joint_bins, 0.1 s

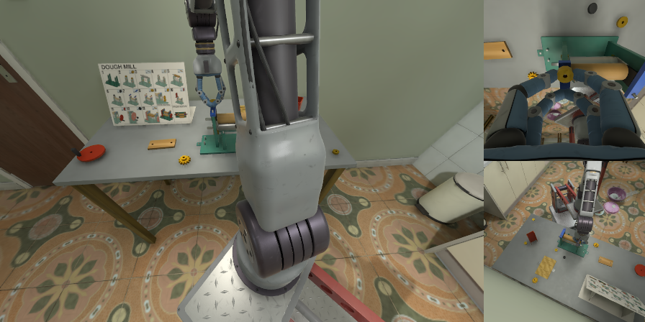R joints 32 19 97 2 73 103, 734 -250 193, -12 12 -99, -71 -70 0, 18, tips 19 -15 145, 18 19 146, -18 4 145, -18 -5 145. Torso joints 308. Base. Head -51 47. Camera 291 128 480, 43 -53 -73, -78 -62 0

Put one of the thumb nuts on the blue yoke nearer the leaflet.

130 126 131 134 123 166 7 128 130 126 128 126 125 128 126 125 128 130 125 128 128 128 128 128 128
